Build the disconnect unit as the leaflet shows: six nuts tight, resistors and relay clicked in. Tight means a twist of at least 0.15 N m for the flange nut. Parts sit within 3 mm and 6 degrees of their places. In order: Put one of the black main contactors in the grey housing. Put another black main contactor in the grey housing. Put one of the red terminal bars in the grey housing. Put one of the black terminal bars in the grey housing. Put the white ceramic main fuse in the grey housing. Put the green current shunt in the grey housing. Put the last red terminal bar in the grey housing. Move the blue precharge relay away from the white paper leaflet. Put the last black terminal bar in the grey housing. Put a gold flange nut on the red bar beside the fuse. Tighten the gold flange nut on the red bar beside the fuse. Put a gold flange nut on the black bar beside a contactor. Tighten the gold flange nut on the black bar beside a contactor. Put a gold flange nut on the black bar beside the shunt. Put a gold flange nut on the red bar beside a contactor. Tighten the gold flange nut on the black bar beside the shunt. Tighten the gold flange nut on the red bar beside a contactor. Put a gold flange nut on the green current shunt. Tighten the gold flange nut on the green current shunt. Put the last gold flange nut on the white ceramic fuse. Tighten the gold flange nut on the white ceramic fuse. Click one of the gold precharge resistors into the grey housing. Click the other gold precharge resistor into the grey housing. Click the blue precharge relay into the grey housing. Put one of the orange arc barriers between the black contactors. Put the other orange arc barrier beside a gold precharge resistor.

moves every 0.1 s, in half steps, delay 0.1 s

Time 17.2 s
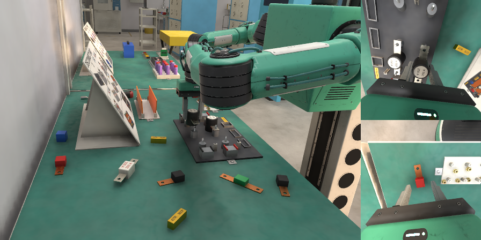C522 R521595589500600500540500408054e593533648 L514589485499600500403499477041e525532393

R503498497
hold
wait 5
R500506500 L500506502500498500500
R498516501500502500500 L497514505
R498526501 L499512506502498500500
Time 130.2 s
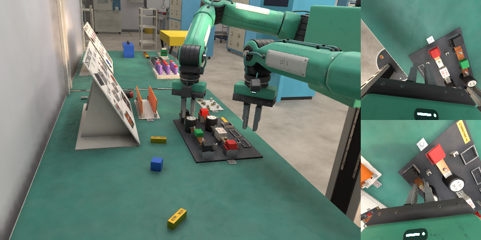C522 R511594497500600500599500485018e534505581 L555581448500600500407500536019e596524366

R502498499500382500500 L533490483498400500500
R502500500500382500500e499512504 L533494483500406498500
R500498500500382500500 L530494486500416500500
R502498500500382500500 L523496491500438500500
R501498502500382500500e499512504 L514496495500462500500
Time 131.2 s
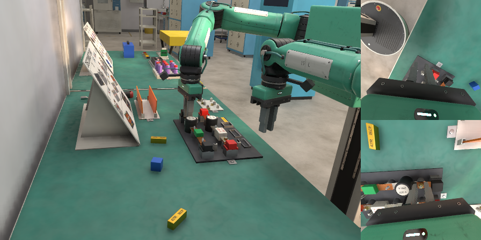C522 R511594496499600499455500589018e534511583 L564580443500600500417500444019e605525359

R502498500500390500500e499510498
R502500500500432500500
R502498500500474500500
hold
hold
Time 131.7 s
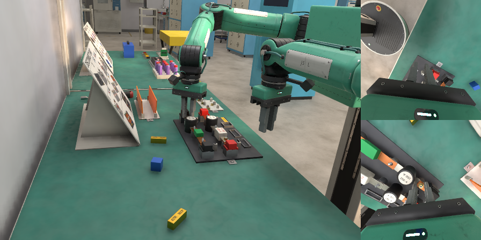C522 R511594496500600499411500545018e534512584 L564580443500600500417500444019e605525359

R500498500500502500482
hold
R502498500500500500500
hold
R501498502500508500500
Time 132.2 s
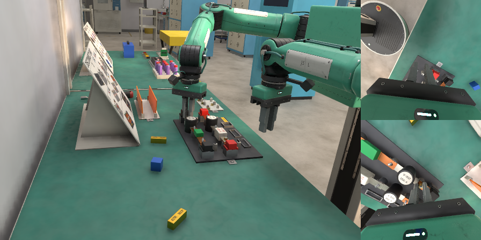C522 R511594496500600499411500546010e533512583 L564580443500600500417500444019e605525359

R501498502500548500500
R501498502500592500500e499494494
R501498502500612500500
R501498502500616500500
R501498502500618500500
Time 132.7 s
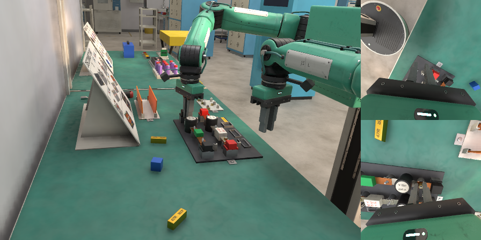C522 R511594496499600499458501591010e534511583 L564580443500600500417500444019e605525359

R501498502500618500500e500488492
R501498502500618500500
R501498502502618500500
R501498502502618500500
R501498502500618500500
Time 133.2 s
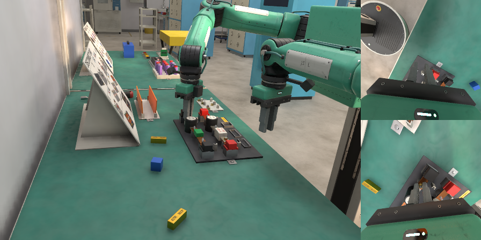C522 R511594496499600500562501579010e534508582 L564580443500600500417500444019e605525359

R501498502500616500500e500490492
R501498502500616500500
R501498502502618500500
R501498502502618500500e500488490
R501498502502618500500
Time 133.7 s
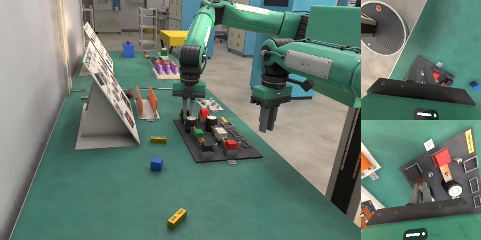C522 R511594496500600500598500482010e534506581 L564580443500600500417500444019e605525359

R501498502500618502500
R501498502500618502500e501488494
R501498502500618500500
R501498502502618500500
R501498502502618500500e501484486
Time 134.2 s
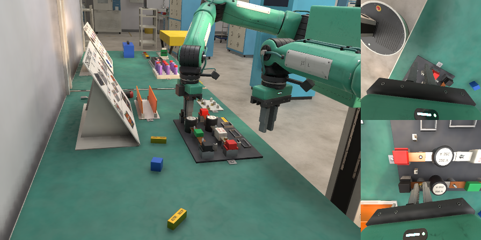C522 R511594496500600500529500404010e534502579 L564580443500600500417500444019e605525359

R501498502500618500500
R501498502500618500500
R501498502500618500500e503482488
R501498502500612500500
R501498502500568500500
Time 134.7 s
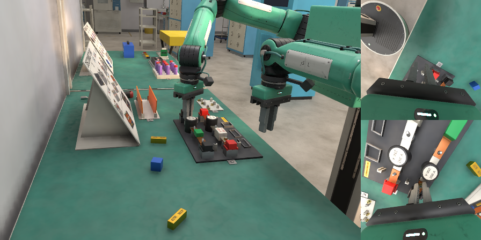C522 R510594496500600499429499430009e535498577 L564580443500600500417500444019e605525359

R502498500502524500500
hold
R502498500500502500500
R502498500498502500510
R502498500498500500509
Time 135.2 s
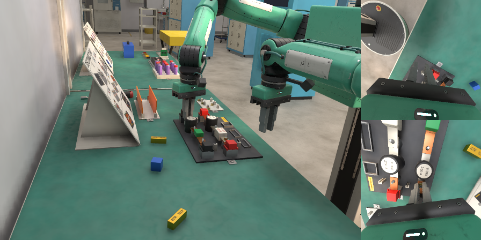C522 R510594496500600500416499445009e535496576 L564580443500600500417500444019e605525359

R502498500500500500500
hold
R501498502500492500500
R501498502500454500500
R501498502500412500500
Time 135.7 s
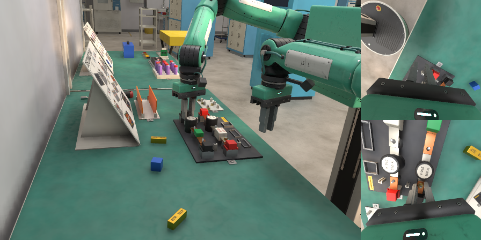C522 R510594496500600499420499440018e535496576 L564580443500600500417500444019e605525359

R501500502500392500500
R502500500500388500500e497518505
R502498500500386500500
R502498500500388500500
R501500502500388500500
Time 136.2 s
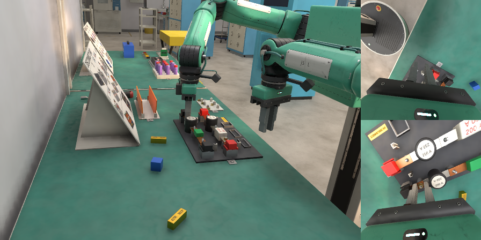C522 R511594496500600500507500400018e534500578 L564580443500600500417500444019e605525359

R501498502500386500500e498514501
R501498502500386500500
R502498500498396500500
R502498500498434500500
R501498502500476500500
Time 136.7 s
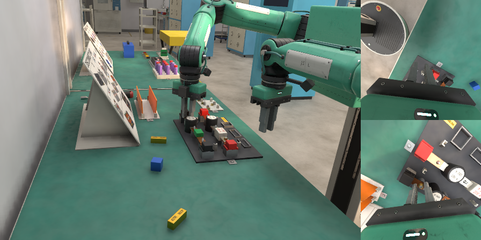C522 R511594497500600500587500451018e534505580 L564580443500600500417500444019e605525359

hold
hold
R502498500500502500482
hold
hold
